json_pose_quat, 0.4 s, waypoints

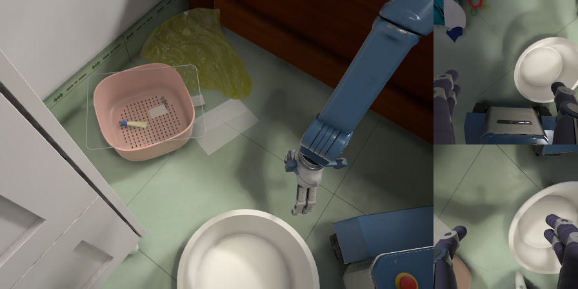R 402 -347 252, 3 3 -100, 3 100 3, 113, tips 0 -66 146, 12 64 147, -12 64 147. L 626 76 422, 0 -2 -100, 3 -100 2, 126, tips 0 75 145, 12 -74 147, -12 -74 147. Camera 646 -105 1026, -8 -43 -90, -99 14 2
{"right": {"position": [0.402, -0.347, 0.252], "rotation": [0.013, 0.014, 1.000, 0.016], "gripper": 0.113, "thumb": [0.000, -0.066, 0.146], "index": [0.012, 0.064, 0.147], "middle": [-0.012, 0.064, 0.147]}, "left": {"position": [0.626, 0.076, 0.422], "rotation": [0.008, 1.000, 0.014, 0.001], "gripper": 0.126, "thumb": [0.000, 0.075, 0.145], "index": [0.012, -0.074, 0.147], "middle": [-0.012, -0.074, 0.147]}}

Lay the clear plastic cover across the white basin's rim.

{"right": {"position": [0.428, -0.367, 0.232], "rotation": [0.080, 0.108, 0.986, 0.099], "gripper": 0.087, "thumb": [0.000, -0.055, 0.145], "index": [0.012, 0.047, 0.147], "middle": [-0.012, 0.047, 0.147]}, "left": {"position": [0.640, 0.102, 0.419], "rotation": [0.001, 1.000, 0.002, 0.000]}}
